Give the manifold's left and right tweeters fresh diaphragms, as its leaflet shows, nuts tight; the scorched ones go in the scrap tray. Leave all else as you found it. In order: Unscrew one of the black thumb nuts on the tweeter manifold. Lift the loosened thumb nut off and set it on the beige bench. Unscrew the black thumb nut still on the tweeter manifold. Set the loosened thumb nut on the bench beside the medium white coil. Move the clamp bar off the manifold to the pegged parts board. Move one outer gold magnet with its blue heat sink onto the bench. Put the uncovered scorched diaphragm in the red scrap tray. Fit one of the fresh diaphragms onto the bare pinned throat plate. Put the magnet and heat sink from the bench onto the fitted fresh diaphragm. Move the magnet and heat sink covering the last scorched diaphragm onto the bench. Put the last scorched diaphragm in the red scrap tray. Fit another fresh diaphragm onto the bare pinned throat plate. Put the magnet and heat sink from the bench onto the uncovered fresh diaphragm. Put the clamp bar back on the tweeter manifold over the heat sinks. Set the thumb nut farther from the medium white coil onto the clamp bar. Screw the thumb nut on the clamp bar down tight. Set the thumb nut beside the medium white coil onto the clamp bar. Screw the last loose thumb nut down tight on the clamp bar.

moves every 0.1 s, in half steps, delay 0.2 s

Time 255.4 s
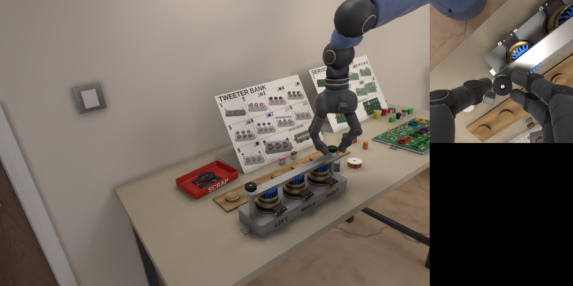C523 R578590438500600500400500503032t500472676i515526678m485527678e680476463

R500496497500404500500i500501500e503486493
R500496497500404500500i500501500
R499496498501406502500e503488493
R499498498500408500500
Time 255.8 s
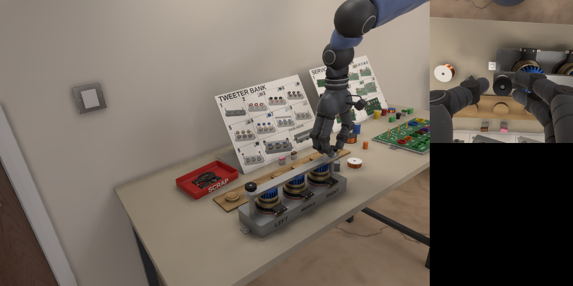C523 R578590438500600500424500435035t500470676i515528678m485528678e680473461

R499498498500410500500
R496498498498410501500
R498496497500408500500
R499496496500408500500
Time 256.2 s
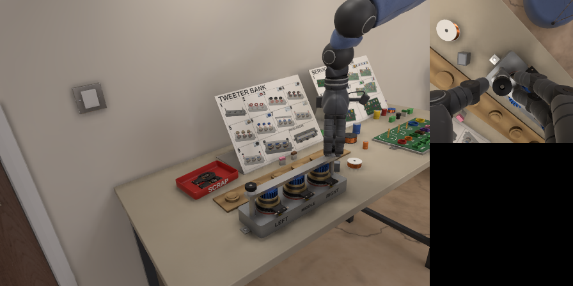C523 R578590438500600500476500403036t500470676i515528678m485528678e679471460

R499496496500406500500e500490493
R498498497500404500500
R498498497500404500500e499486491
R498498497500406503500
